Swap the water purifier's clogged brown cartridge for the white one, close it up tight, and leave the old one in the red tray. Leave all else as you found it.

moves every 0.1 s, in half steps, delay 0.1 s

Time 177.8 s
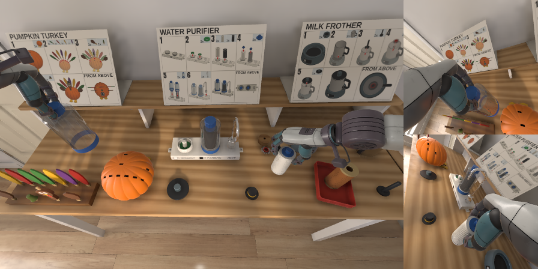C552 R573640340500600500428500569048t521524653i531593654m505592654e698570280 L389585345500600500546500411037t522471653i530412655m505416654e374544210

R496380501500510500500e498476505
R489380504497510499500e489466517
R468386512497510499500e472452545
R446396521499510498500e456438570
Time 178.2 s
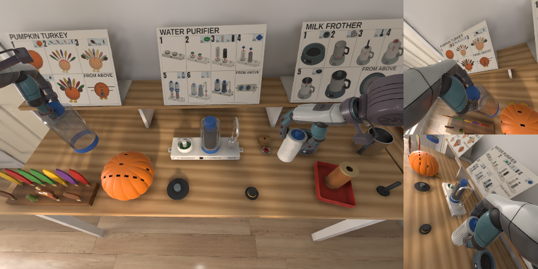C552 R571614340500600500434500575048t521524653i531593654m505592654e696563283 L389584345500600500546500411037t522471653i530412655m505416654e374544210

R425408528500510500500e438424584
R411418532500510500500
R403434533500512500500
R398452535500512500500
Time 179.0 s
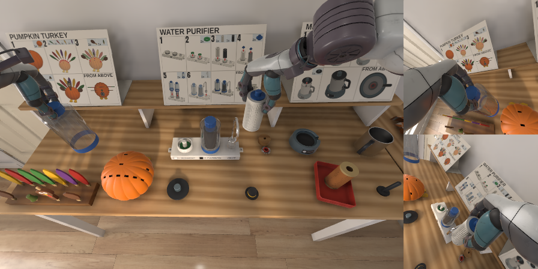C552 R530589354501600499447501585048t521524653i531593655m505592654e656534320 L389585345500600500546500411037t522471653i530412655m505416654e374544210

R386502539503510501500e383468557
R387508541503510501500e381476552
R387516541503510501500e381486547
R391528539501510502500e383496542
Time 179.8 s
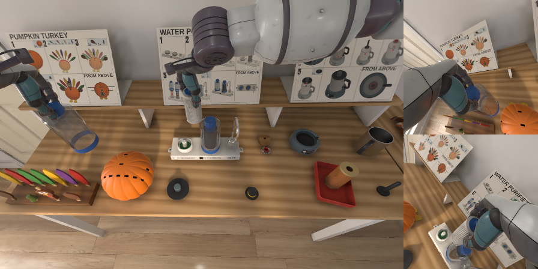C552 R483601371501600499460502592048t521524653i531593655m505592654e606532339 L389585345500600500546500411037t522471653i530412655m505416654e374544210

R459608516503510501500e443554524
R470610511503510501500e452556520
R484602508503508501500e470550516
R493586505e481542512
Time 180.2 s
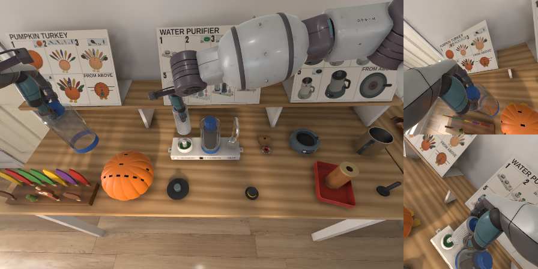C552 R474625374501600499467501594048t521524653i531593655m505592654e595543343 L389585345500600500546500411037t522471653i530412655m505416654e374544210

R499560503501502502500e494528507
R504546499
R503518501
R504514499
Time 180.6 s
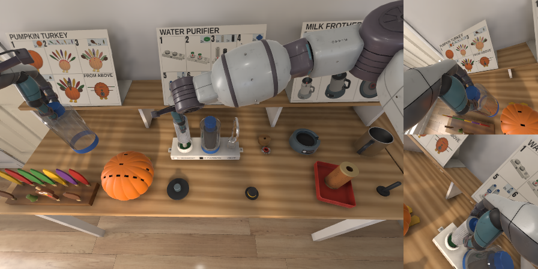C552 R473636374500600499469501595048t521524653i531593655m505592654e593548344 L389584345500600500546500411037t522471653i530412655m505416654e374544210

hold
hold
hold
R500502500
R497506499
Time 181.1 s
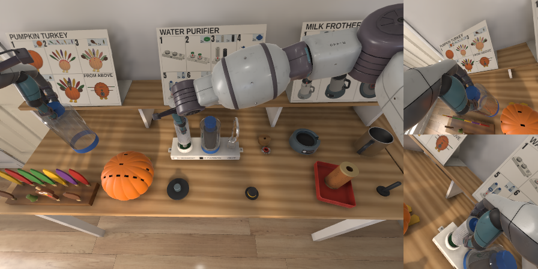C552 R474637374500600499469501595048t521524653i531593655m505592654e593548344 L389585345500600500546500411037t522471653i530412655m505416654e374544210

R497508499
R499510498
R499510498
R499510498
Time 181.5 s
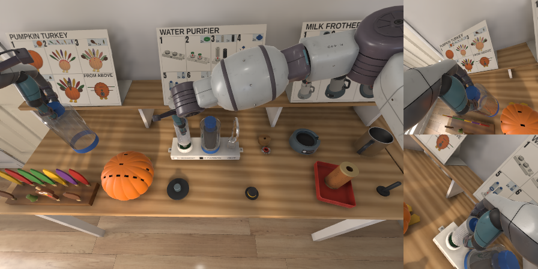C552 R473640374500600499469501595048t521524653i531593655m505592654e592550345 L389585345500600500546500411037t522471653i530412655m505416654e374544210

R500510500
R500510500
R500510500
R500510500
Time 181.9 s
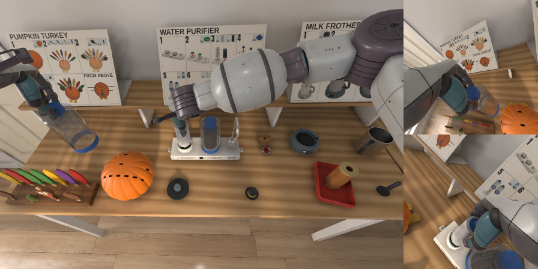C552 R473641374500600499469501595048t521523653i531592655m505592654e592551345 L389585345500600500546500411037t522471653i530412655m505416654e374544210

R500512500
R500512500
R500510500
R500508500e496498500
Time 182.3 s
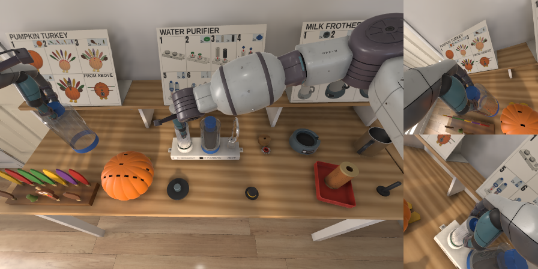C552 R473644374500600499469501595048t521523653i531592655m505592654e592553345 L389585345500600500546500411037t522471653i530412655m505416654e374544210

R500510500
R500510500
R500512500
R501510502
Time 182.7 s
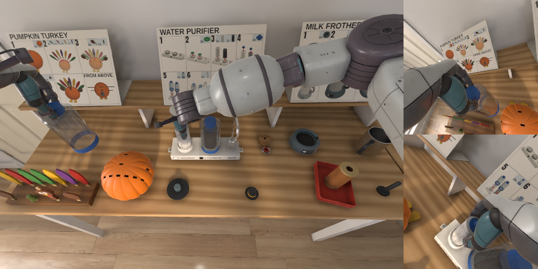C552 R473647374500600499469501595048t521523653i531592655m505592654e591554345 L389585345500600500546500411037t522471653i530412655m505416654e374544210

R501510502
R500510500
R500500500
hold
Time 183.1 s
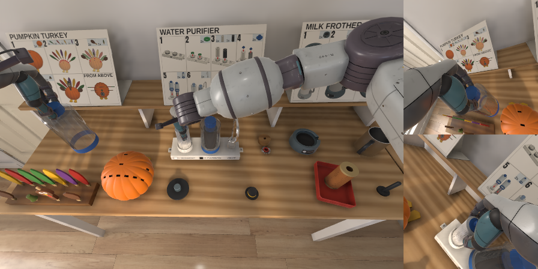C552 R473648374500600499469501595048t521523653i531592654m506591654e591555345 L389584345500600500546500411037t522471653i530412655m505416654e374544210

hold
hold
hold
hold
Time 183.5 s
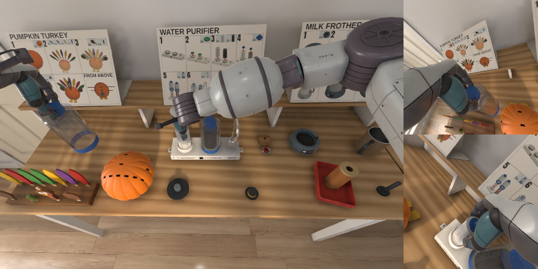C552 R473648374500600499469501595048t521523653i531592654m505592654e591554345 L389585345500600500546500411037t522471653i530412655m505416654e374544210

Rt501512498i499492498m501497499
Rt500499500i500499500m500499500
Ri500501500m500501500
hold
Rt500501500i500501500m500502500
Rt500499500i500501500
Rt500496500i500505500m500505500
Rt500493500i500508500m500507500
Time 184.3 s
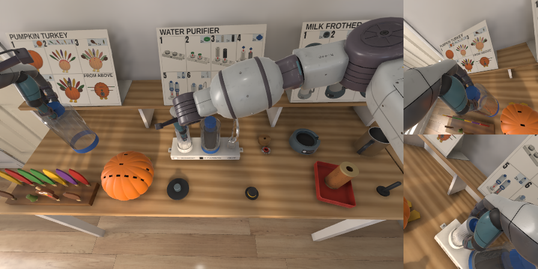C552 R473648374500600499469501595054t521520653i531594655m505594654e591554345 L389585345500600500546500411037t522471653i530412655m505416654e374544210

Rt500495500i499506500m500506500
Rt500498500
hold
hold
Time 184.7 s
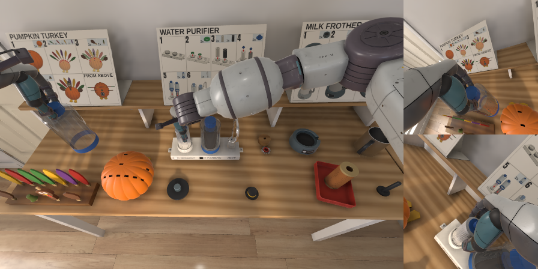C552 R473648374500600499469501595066t521514653i530601655m505601654e591555345 L389585345500600500546500411037t522471653i530412655m505416654e374544210

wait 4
L512500504500498500500
L533500509500494500500
R503486501t500497500i500503500m500503500 L558500518500490500500
R503464501t500496500i500505500m500505500 L578500526500488500500e517470549
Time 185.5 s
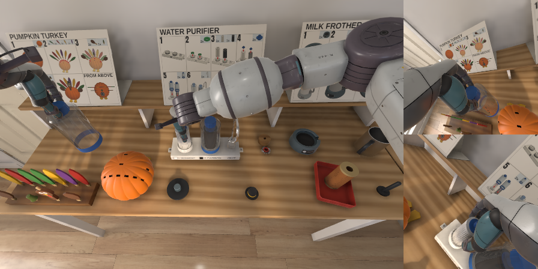C552 R473647374500600499469501595066t521514653i530601655m505601654e591555345 L394585346500600500549500413037t522471653i530412655m505416654e374543211

R503436501500502500500i500504500 L595502530500486500500e523462560
R502412499500506500500e507448491 L606502532500484500500e528464575
R511400496500510500500e515442488 L609502533500482500500e533466582
R529394491500512500500e528440485 L609500533500482500500e542462587
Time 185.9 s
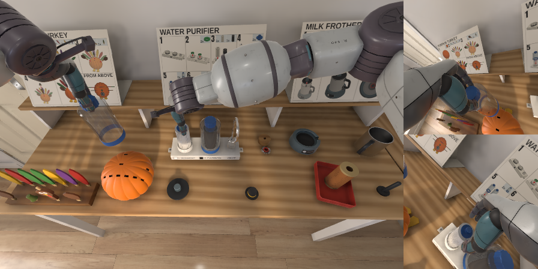C552 R474629374500600500473500596075t521511653i530606655m505606654e594544343 L418585354500600500560500420037t522471653i530412655m505416654e381535229

R557410487500514500500e551446483 L610504535498482501500e547464589
R584428479500514500500e574454480 L612502535498482501500e554464591
R606450475499516498500e590468478 L612502535500482500500e560464591
R613466472499516498500e596478476 L612500535500482500500e566466588
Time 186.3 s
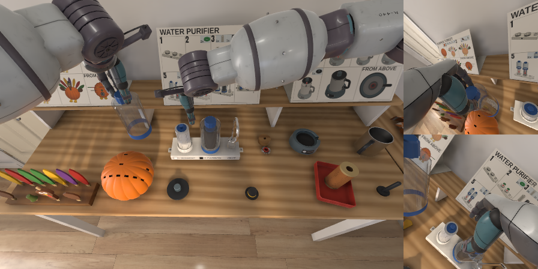C552 R487614370499600500482499598075t521511653i530606655m505606654e604536340 L438586361500600500569500428037t522471653i530412655m505416654e389529244

R615480469499514498500e599488473 L607500534500482500500e570472589
R616492469497514499500e600494470 L600502532498484501500e573478584
R616496469497516499500e600500466 L591504530498486501500e568482572
R617496470499516496500e599504462 L578506524500488500500e561486560
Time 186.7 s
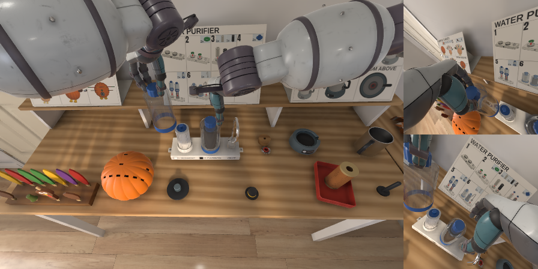C552 R512610364499600501493499600075t521511653i530606655m505606654e626533335 L461587368500600499578500438037t522471653i530412655m505416654e404523263

R616498469499516496500e600506458 L558506517500490500500
R616496469497516499500e601512451 L537504512500494500500
R616496469497516499500e603520446 L521504505
R616496469499514498500e601520438 L510504503502498499500
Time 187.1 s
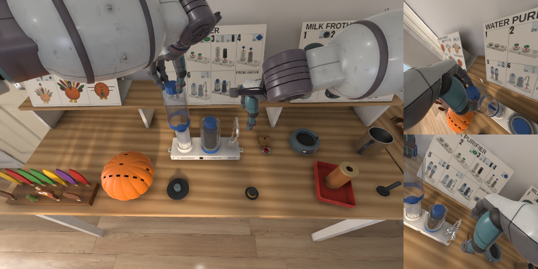C552 R541608356499600500506500600075t521511653i530606655m505606654e654536322 L473589372500600499582500443037t522471653i530412655m505416654e415521274

R616496469499514496500
R613496470499514496500
R601498472497514499500
R586498478497512499500
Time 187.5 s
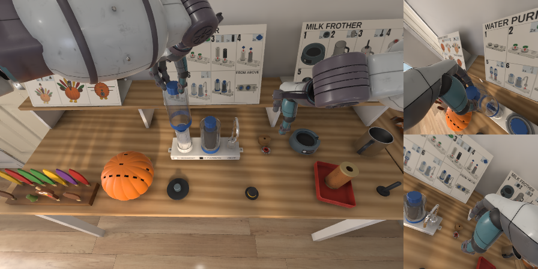C552 R562608350499600501515500599075t521511653i530606655m505606654e671541311 L473589372500600500582500443037t522471653i530412655m505416654e415521274

R568500483499510498500e551522448
R549500488499506498500e536516460 L500500500
R529498491499504498500
R511500496
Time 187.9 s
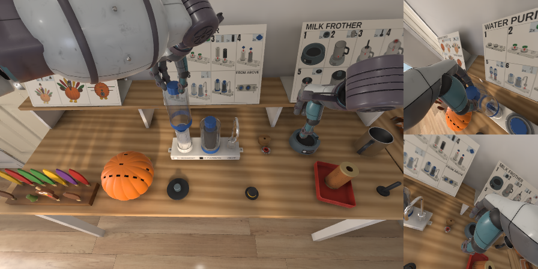C552 R576607347499600500521500598075t521511653i530606655m505606654e683548299 L473589372500600500582500443037t522471653i530412655m505416654e415521274

hold
R501500502
hold
L497504499
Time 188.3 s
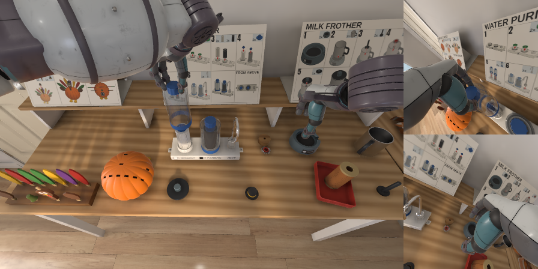C552 R577607347500600500522500598075t521511653i530606655m505606654e684549298 L473589372500600500582500443037t522471653i530412655m505416654e415521274

L495518498
L493538498500486500500
L496554500500462500500
L501562502497442499500e542522548
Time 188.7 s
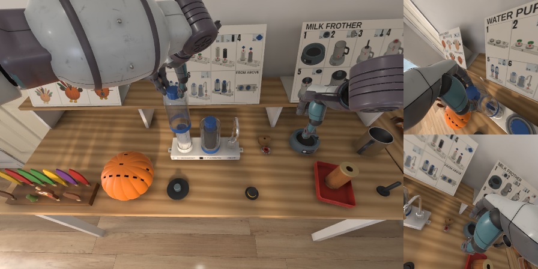C552 R576607346500600500522500598075t521511653i530606655m505606654e684549298 L472595372500600500587500450037t522471653i530412655m505416654e415523275

L503564501497430499500e551528555
L502564499498424501500e564516555
L501566497499422503500e569508551
L501560497499422503500e573498545
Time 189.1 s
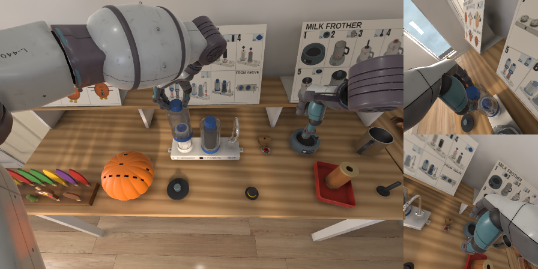C552 R577607347500600500522500598075t521511653i530606655m505606654e684549298 L472610372501600500600499501037t522471653i530412655m505416654e425528286

L500560500498426501500e559518542
L500550500498438501500e537536535
L500536500498454501500e523534526
L498520501500472500500
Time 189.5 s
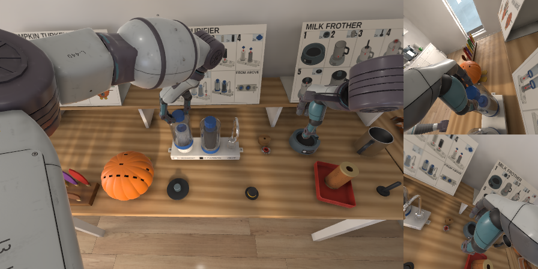C552 R577607347500600500522500598075t521511653i530606655m505606654e684549298 L472622372500600500587500549037t522471653i530412655m505416654e437533295

R499500498 L499512498500484500500
L501504497
hold
hold
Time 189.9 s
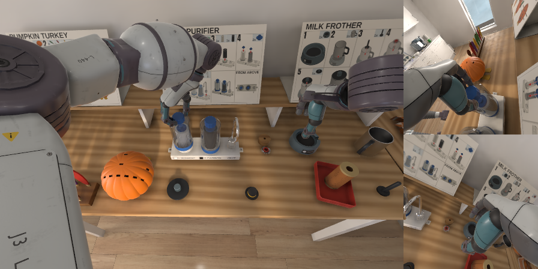C552 R577607347500600500522500598075t521511653i530606655m505606654e684549298 L472624371500600500581500558037t522471653i530412655m505416654e438536297

hold
hold
L501502502
L501506502
L501508502
